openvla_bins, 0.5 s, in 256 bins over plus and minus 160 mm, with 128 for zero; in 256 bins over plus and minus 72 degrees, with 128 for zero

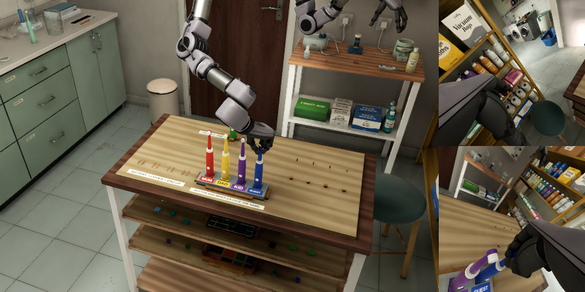R 137 14 1285, 11 80 59, 85 -38 36, 0, tips 15 38 123, 21 52 125, 5 55 125, -12 43 56, -28 40 51. L 676 -487 1538, 0 82 58, -75 -38 54, 96, tips 15 12 123, 26 -105 124, 5 -106 125, -16 -106 122, -40 -102 103. Base. Camera 953, 0 -82 -58

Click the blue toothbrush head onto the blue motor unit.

130 124 122 127 128 127 0 128 128 128 128 128 128 128 128 128 128 128 128 128 128 128 128 128 128 128 128 128 255 128 128 128 128 128 128 128 128 128 128 128 128 128 128 128 128 128 128
